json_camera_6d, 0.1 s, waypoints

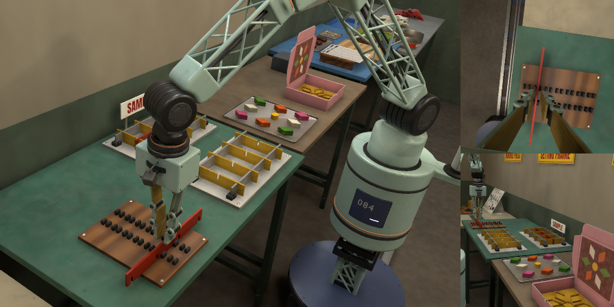R -159 188 1064, -11 84 53, -85 -35 39, 18. Base. Camera 1635, 12 -85 -52
{"arm": {"position": [-0.159, 0.188, 1.064], "rotation": [-0.512, 0.408, -0.756, -0.852, -0.354, 0.386], "gripper": 0.018}, "base": [0.000, 0.000, 0.000]}

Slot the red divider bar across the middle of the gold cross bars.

{"arm": {"position": [-0.161, 0.202, 1.072], "rotation": [-0.518, 0.401, -0.756, -0.848, -0.361, 0.389], "gripper": 0.017}, "base": [0.000, 0.000, 0.000]}
